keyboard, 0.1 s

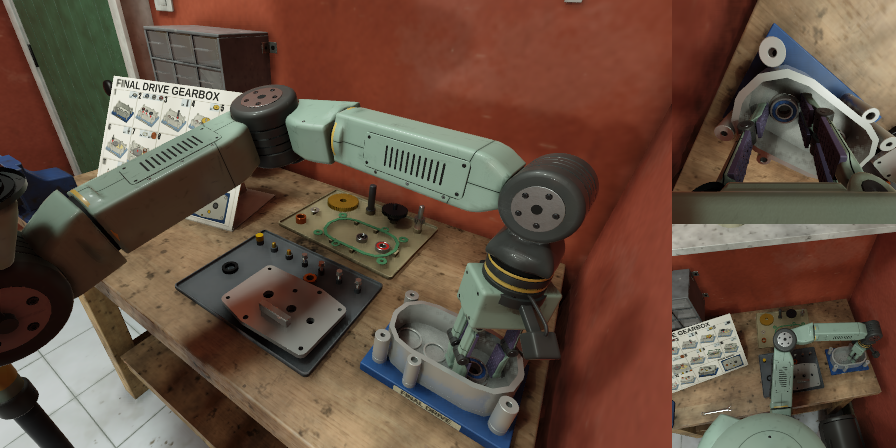R 197 386 276, -1 100 0, -100 -1 -1, 39. Base. Camera 432, 2 54 84, 100 -4 0

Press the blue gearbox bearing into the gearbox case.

> d1 r1 x14
